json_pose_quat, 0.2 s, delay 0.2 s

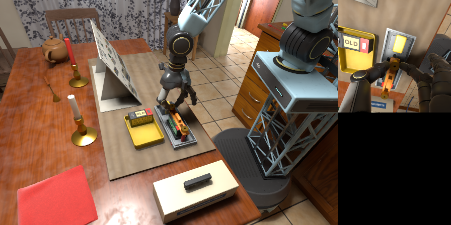R 586 114 104, 0 0 -100, -87 -50 0, 22, tips 0 -24 176, 30 95 176, 0 22 178, -30 95 176. Camera 681 741 648, -10 -72 -68, -100 7 7
{"arm": {"position": [0.586, 0.114, 0.104], "rotation": [0.002, -0.865, 0.501, -0.001], "gripper": 0.022, "thumb": [0.000, -0.024, 0.176], "index": [0.030, 0.095, 0.176], "middle": [0.000, 0.022, 0.178], "ring": [-0.030, 0.095, 0.176]}}

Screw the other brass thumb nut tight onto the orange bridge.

{"arm": {"position": [0.586, 0.115, 0.106], "rotation": [0.001, -0.991, 0.131, -0.001], "gripper": 0.026, "thumb": [0.000, -0.026, 0.175], "middle": [0.000, 0.023, 0.178]}}
